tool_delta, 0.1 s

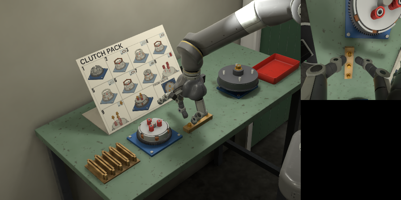R 83 835 1152, -5 100 6, -65 -8 75, 21, tips 0 -24 176, 30 124 157, 0 21 178, -30 125 157. Base. Camera 897, -4 55 84, 100 7 0

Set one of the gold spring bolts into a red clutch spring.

R503498512t500500500i500500500m500500500r500500500 B500500500
